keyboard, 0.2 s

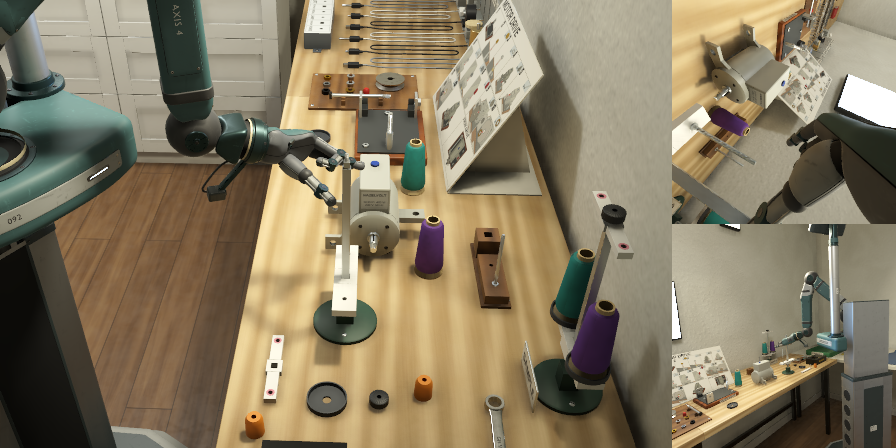R 13 612 927, 84 40 -37, 38 7 92, 72, tips 15 -12 123, 15 105 124, 6 43 74. Base. Camera 848, 0 60 80, 100 0 0

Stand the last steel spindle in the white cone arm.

> d1 r7 w3 i3 e1 j2 x20 thumb 0 15 2 index 0 -12 2
